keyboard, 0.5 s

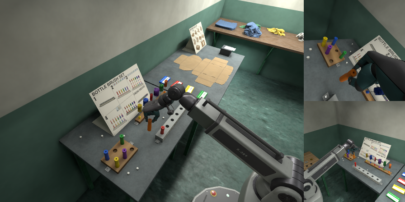R 30 689 620, 0 100 0, -99 0 14, 0, tips 15 32 122, 17 62 122, 7 32 72, -8 29 65, -17 31 57. Base. Camera 874, 4 66 75, 100 -6 0

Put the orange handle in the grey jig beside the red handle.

> d87 f4 w65 x1 middle 0 1 -1 ring 0 0 -1
